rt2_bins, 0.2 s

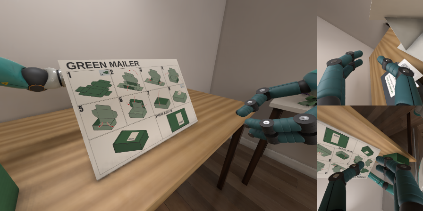R 397 -127 172, 14 80 -58, -98 5 -17, 26, tips 0 -22 146, 12 21 147, -12 21 147. L 656 261 202, 71 -71 -3, -37 -33 -87, 34, tips 0 26 146, 12 -25 146, -12 -25 146. Base. Head 8 23. Camera 200 12 271, 91 13 -39, 14 -99 0

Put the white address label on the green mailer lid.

0 128 128 128 128 128 128 202 128 128 128 128 128 128 128 128 128 128 128 128 128 128 128 187 128 128 128 128 128 128 128 128 128 131 127 125 128 128
